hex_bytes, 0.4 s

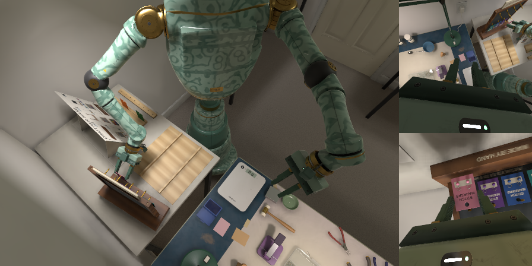R -373 1056 388, -40 59 -70, 87 -1 -50, 55. L 232 673 204, -55 81 -20, -35 0 94, 30. Base. Camera 1156, 0 87 50, 100 0 0

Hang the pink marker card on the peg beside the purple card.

75D8037D78258117FE85E800800800800800800BB2800800800
